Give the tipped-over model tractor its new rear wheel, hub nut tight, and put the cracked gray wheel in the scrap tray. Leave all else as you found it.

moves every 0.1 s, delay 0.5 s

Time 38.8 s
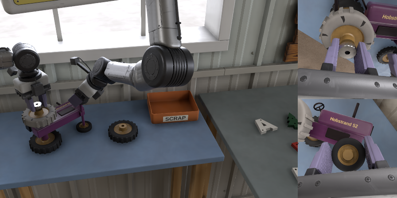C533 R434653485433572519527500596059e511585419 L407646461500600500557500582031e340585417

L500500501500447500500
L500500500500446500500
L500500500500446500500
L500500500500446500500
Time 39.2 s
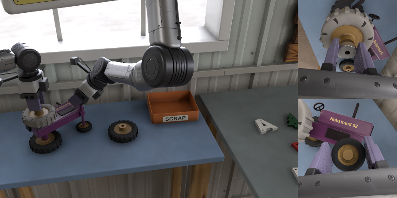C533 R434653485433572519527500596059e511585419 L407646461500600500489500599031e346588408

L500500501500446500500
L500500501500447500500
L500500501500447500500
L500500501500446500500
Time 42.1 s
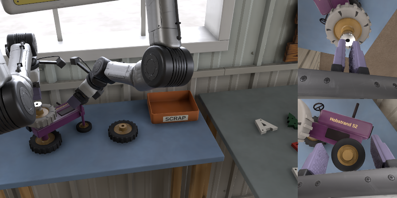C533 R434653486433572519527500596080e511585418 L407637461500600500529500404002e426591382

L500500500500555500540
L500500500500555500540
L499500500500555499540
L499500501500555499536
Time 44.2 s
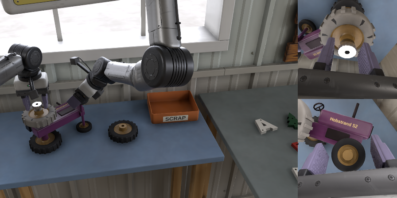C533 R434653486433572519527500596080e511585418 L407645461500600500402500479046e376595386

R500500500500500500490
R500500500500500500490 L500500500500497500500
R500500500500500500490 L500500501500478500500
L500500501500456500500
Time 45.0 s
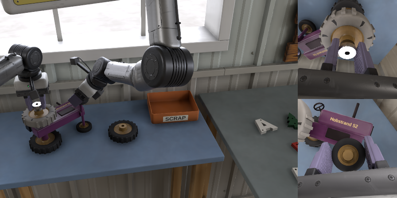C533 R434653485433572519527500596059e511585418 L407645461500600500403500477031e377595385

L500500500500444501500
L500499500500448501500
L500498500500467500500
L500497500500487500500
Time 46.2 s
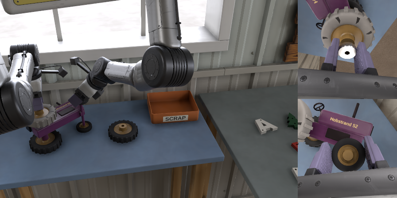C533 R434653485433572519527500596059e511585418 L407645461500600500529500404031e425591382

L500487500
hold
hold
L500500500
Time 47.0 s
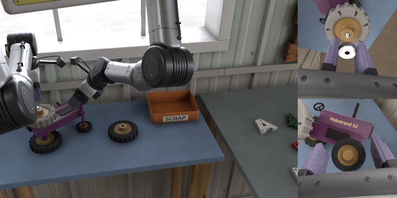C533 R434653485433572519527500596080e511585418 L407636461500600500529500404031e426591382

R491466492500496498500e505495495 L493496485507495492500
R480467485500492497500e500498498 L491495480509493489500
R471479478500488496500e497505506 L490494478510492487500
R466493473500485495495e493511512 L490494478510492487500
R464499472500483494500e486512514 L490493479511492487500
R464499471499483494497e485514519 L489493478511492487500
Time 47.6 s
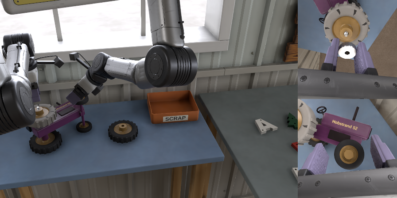C533 R434647485433572519527500596080e514584418 L407636459504600503531502405031e426590379

R465499471499484494500e485515522 L490494479510493488500
R468500474500485494500e486515525 L491494482509493489500
R476500480500488496500e486511519 L494495487506495492500
R485500488499492498500e488505510 L496497492504497495500
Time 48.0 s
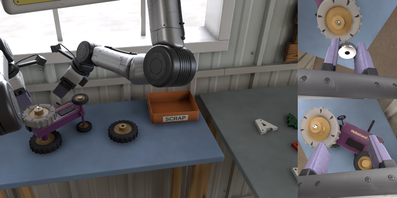C533 R423637476436576508510499599072e512586419 L403634450521596519543508410031e425583367

R493500494499496499500e493502503 L499499496
hold
hold
hold
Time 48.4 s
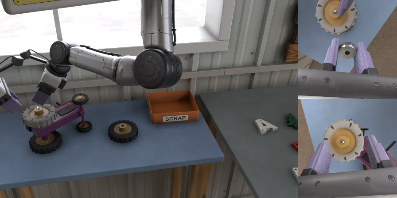C533 R408637464443582493486499599069e505592428 L398631441534587536554513417031e423574355

hold
R500505501500500500492
R501511501500500500481
R501516500
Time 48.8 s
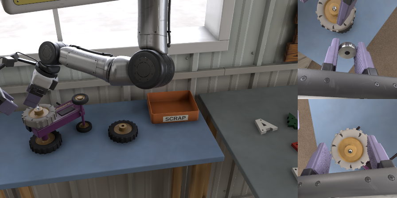C533 R404637460446583488479500598069e502593430 L397630439537584540557513419031e422572353

R501518500500500500478
R500517500
R500513501
R500507500
hold
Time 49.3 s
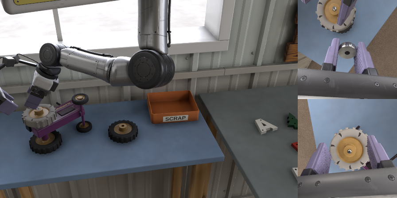C533 R404640461446583488479500598061e502594431 L397630439537584540557513419031e422572353

hold
hold
R500500500500500500460
R500500500500500500460
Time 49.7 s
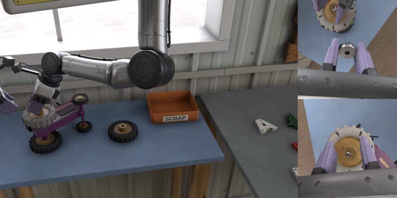C533 R404647461446583488479500598044e502594433 L397630439537584540557513419031e422572353

R500500500500500500460
hold
hold
R500500500500500500464
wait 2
R500498501
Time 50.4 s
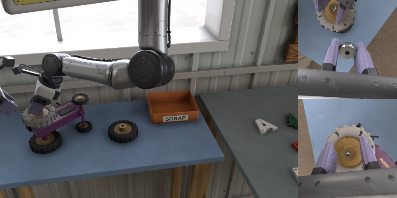C533 R404647461446583488479500598044e502594432 L397630439537584540557513419031e422572353

R500488501e502500499
R500477500e501498496
R500471500e500496493
R501470501500501500500e500496492
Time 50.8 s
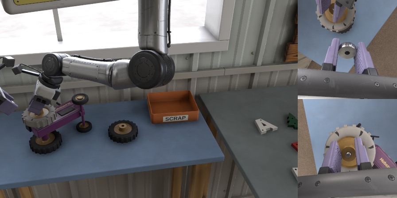C533 R404647461446583488479500598028e502594432 L397630439537584540557513419031e422572353

R513473507500505500500e509494489
R528479513500510500500e519491486
R541490519500514500500e529489485
R547498522500517500500e534487486
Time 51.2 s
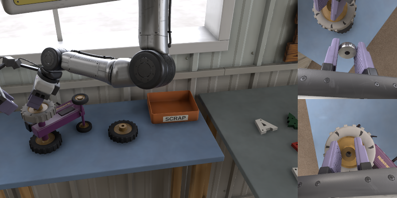C533 R404639461446583488479500598027e503594431 L397630439537584540557513419031e422572353

R550501524500518500500
R551502524500518500500
R551503524500518500500e530483488
R551504524501518500500e529483490
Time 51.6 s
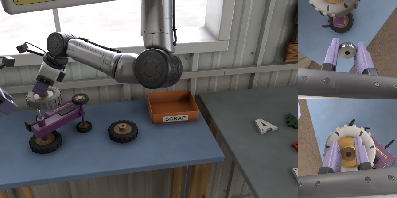C533 R415630466445583495492500600027e510590425 L397630439537584540557513419031e422572353

R551505524501518500500e526484491
R551508524500518499500e522484492
R550510524500518499500e519485494
R549513523500518500500e509487490
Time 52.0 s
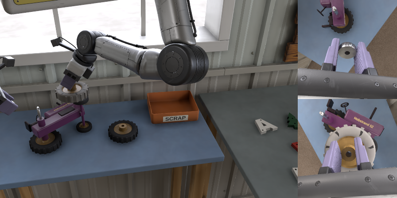C533 R437631477446583510519501598027e525583420 L397630439537584540557513419031e422572353

R549516522500517500500e499489486
R549517522500517500500e490492486
R549517523500518499500e490497491
R550518522500518499500e488501495
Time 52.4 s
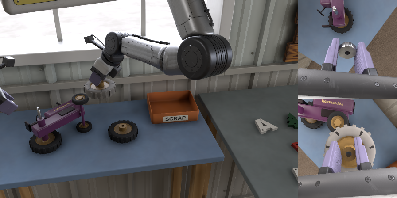C533 R459634487451583525545500589027e535576417 L397630439537584540557513419031e422572353

R550519522500517499500e489504499
R549519522500517500500e486508501
R549518522500517500500e489510505
R548517521500517500500e493511509
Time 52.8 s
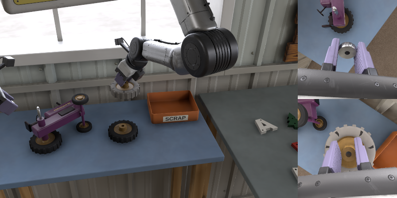C533 R481641497458583537567500574027e534573412 L397630439537584540557513419031e422572353

R546517521500516499500e488514511
R541516519500515499500e488515512
R529511513500511500500e494510510
R518507507500506500500
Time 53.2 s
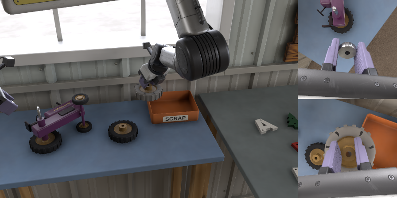C533 R502649507469583546584501555027e530576413 L397630439537584540557513419031e422572353

R508503503
R502501501500501500500
hold
hold
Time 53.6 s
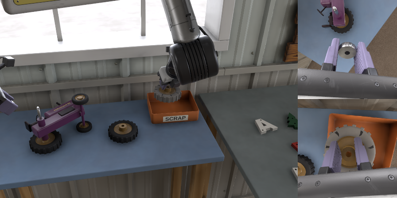C533 R520655515480583552593500536027e527581418 L397630439537584540557513419031e422572353

R501510499
R502522498
R501528498
R501529499
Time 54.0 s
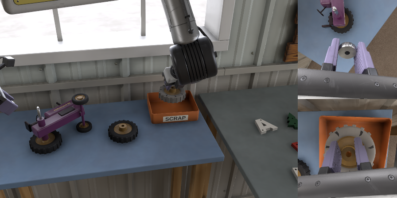C533 R522656516481583552594500534027e527582419 L397630439537584540557513419031e422572353

R500525500
R500520500
R500515499
R500510500
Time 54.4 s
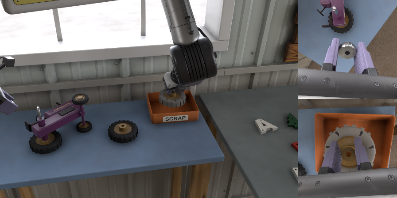C533 R523664515481583552594500534027e527583422 L397630439537584540557513419031e422572353

R501505500
hold
hold
R500501499499500500519
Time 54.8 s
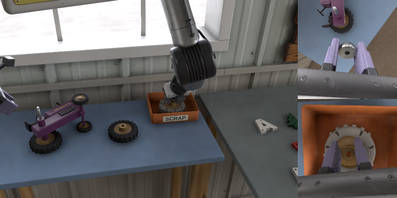C533 R523674515481583552594500534027e528586426 L397630439537584540557513419031e422572353

hold
R500501499500500500500
hold
hold
hold
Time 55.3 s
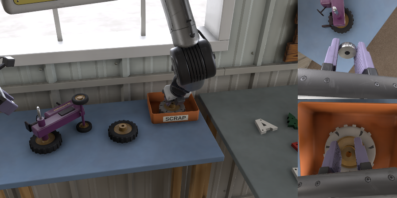C533 R523675516481583552594500534027e528587427 L397630439537584540557513419031e422572353

R500500500
hold
R500492500500500500505e502497496
R500477500e500493489
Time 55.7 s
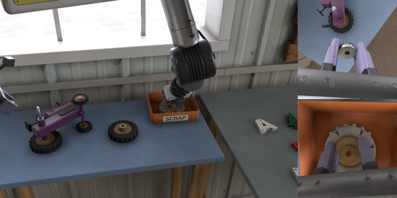C533 R523675515481583552594500534044e528587427 L397630439537584540557513419031e422572353

R494468495500497500512e500488482
R482468487500491500500
R473478480500486500514
R468491476500483500500
R465500475500481500500
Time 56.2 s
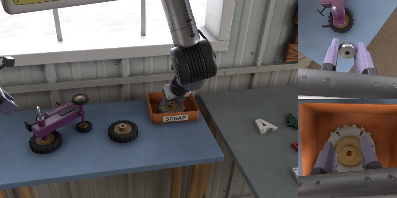C533 R523673515481583552594500534046e528586426 L397630439537584540557513419031e422572353

R465502474500481500500e515491497
R466502474499481500505
R466502474499481500500
R465503474500482500500
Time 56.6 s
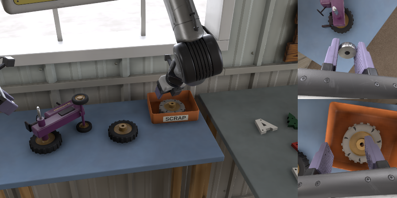C533 R513661508472583548586500551060e530579417 L397630439537584540557513419031e422572353

R466503473500482501500
R466503473500481501504
R467502474500481500500e505501504
R468502475499483500500e502502504
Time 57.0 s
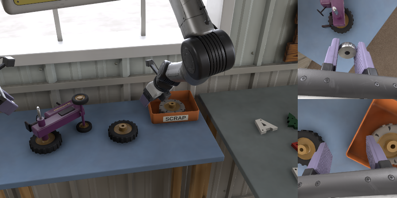C533 R498662496461584537568500573065e535575415 L397630439537584540557513419031e422572353

R472502478499485500500e500503504
R479502483500488500503
R486501489500492500500
R492500494500496500500
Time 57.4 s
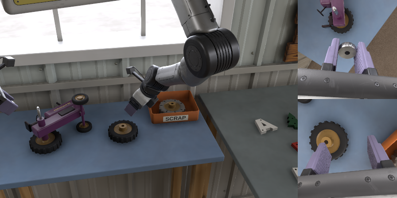C533 R485663486452584527548499588069e536575416 L397630439537584540557513419031e422572353

hold
hold
hold
hold
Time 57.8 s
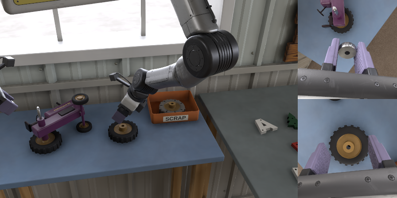C533 R473664477448584516529500596072e536576417 L397630439537584540557513419031e422572353

R501507501500500500491
R501514502500500500479
R501519503
R501522503500500500476
R501520502
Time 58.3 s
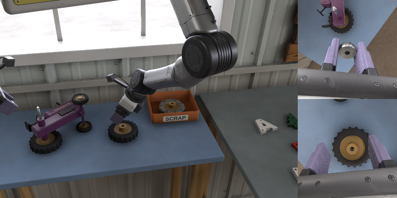C533 R472664476448584515527500596072e536576417 L397630439537584540557513419031e422572353

R500516500
R500509500
hold
hold
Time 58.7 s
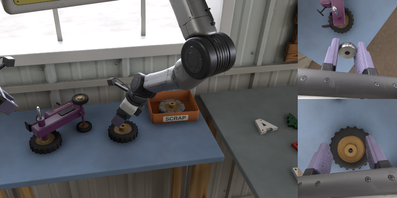C533 R473669477448584515528500596059e535579420 L397630439537584540557513419031e422572353

hold
R500500499499500500460
R500500500499500500460
R500500500500500500460
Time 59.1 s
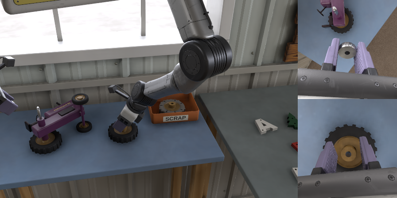C533 R473676477448584515527500596044e535582424 L397630439537584540557513419031e422572353

hold
hold
R500500500500500500466
hold
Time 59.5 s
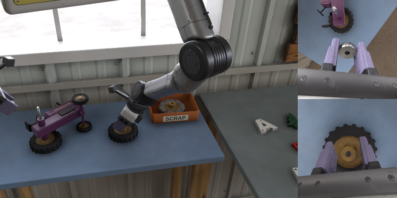C533 R473676477448584514527500596044e535582424 L397630439537584540557513419031e422572353

hold
R500498501
R499488501500499500500
R497475500
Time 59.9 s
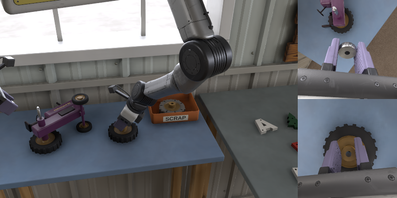C533 R473676477448584515527500596027e535582424 L397630439537584540557513419031e422572353

R494462500500498500500e503486484
R490453501500496500500
R487450502500495500500
R483451502500494501500
R474457503500493501500
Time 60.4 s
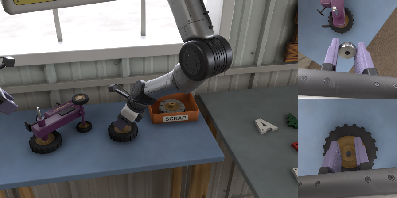C533 R473674478448584514527500596027e535581423 L397630439537584540557513419031e422572353

R464464505501491500500
R454474507501490500500e475520509
R450483507500490500500e470525516
R449489508500490501500
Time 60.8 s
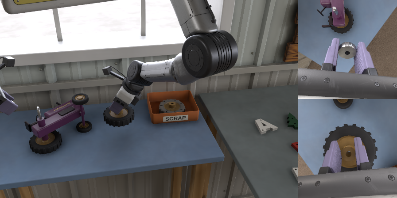C533 R469655478448584511522500598027e535575416 L397630439537584540557513419031e422572353

R448490508500490501500
R448491508500490500500
R448490507500490500500
R450491507500490500500e469521534
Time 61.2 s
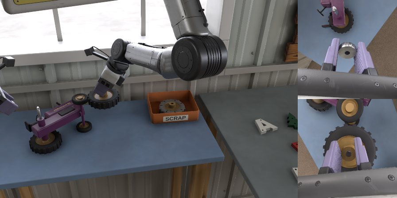C533 R451639480446584504507500600027e524582417 L397630439537584540557514419031e422572353

R455492506500491500500e478520540
R468494506500493500500e482513529
R479496503499496501500 L500500500
R490498501499498501500
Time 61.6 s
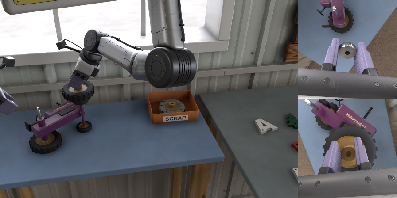C533 R429635483446584496492500600027e507591426 L397630439537584540557514419031e422572353

R497499500500499500500
R500499500
hold
R500499499
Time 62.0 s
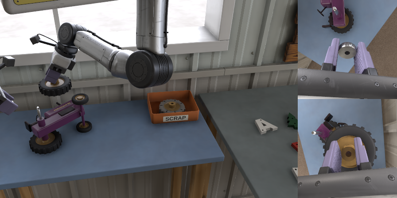C533 R411632485447584489480500598027e498597438 L397630439537584540557513419031e422572353

R498500488e505499496
R495500476e511499497
R493500465e510496489
R491500460e506492481
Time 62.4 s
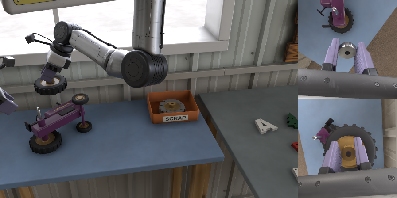C533 R410631485447584488479500598027e497597439 L397630439537584540557513419031e422572353

R490500459e507494487
R492501463e508496492
R496506477e505497495
R498510490e502499498
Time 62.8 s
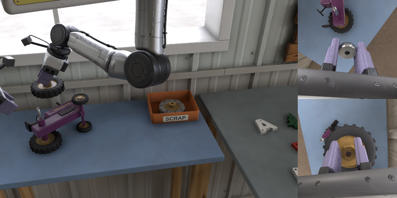C533 R408632476447584489479500598027e500596436 L397630439537584540557513419031e422572353

R499510498e501500501
R500508500e501501502
R500504500
hold
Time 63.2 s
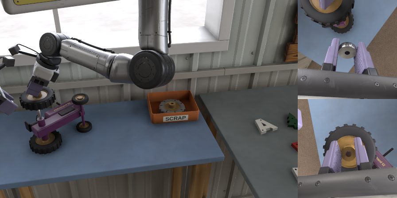C533 R405633461447584489479500598027e503594432 L397630439537584540557513419031e422572353

hold
R500508500
R500517500
R500520501
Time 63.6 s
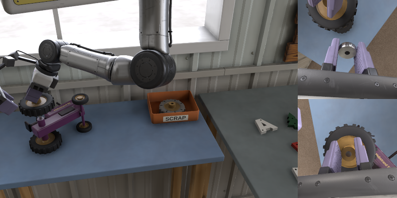C533 R404636461447584488479500598027e503594432 L397630439537584540557513419031e422572353

R500519501
R501515501
R500511500500500500519
R500506500
